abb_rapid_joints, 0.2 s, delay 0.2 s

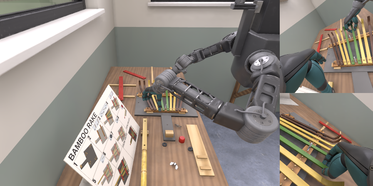R joints 48 32 -66 118 24 -89 63, 481 -46 28, 0 -1 -100, 99 13 0, 8, tips 14 35 124, 23 59 125, 7 58 125, -10 43 56. L joints 46 68 -41 106 90 -66 -21, 529 303 121, 0 0 -100, -65 76 0, 96, tips 15 12 123, 21 -106 124, 4 -106 125, -13 -107 122. Torso joints 277. Base. Camera 447 1032 650, 18 -83 -54, -98 -21 0
T_ROB_R: MoveAbsJ [47.9,32.3,-66.3,118.4,24.3,-88.5,63.3], vmax, fine, tool0;
T_ROB_R: g_MoveTo 8.2;
T_ROB_R: Set_thumb [14.1,35.2,124.2];
T_ROB_R: Set_index [23.0,58.6,125.0];
T_ROB_R: Set_middle [6.5,58.4,125.4];
T_ROB_R: Set_ring [-10.3,43.1,55.6];
T_ROB_L: MoveAbsJ [46.0,67.8,-41.1,106.0,89.8,-65.8,-21.1], vmax, fine, tool0;
T_ROB_L: g_MoveTo 96.0;
T_ROB_L: Set_thumb [15.1,12.0,123.1];
T_ROB_L: Set_index [21.1,-105.7,124.2];
T_ROB_L: Set_middle [4.0,-106.2,125.3];
T_ROB_L: Set_ring [-12.5,-106.9,121.5];
Set_torso [276.7];
Set_base [0.0,0.0,0.0];

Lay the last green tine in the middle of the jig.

T_ROB_R: MoveAbsJ [47.7,32.3,-66.3,118.2,24.1,-88.2,63.4], vmax, fine, tool0;
T_ROB_R: g_MoveTo 15.8;
T_ROB_R: Set_thumb [14.1,31.7,124.2];
T_ROB_R: Set_index [23.0,61.7,124.9];
T_ROB_R: Set_middle [6.7,61.6,125.4];
T_ROB_R: Set_ring [-10.2,43.2,55.5];
Set_base [0.0,-0.1,0.0];
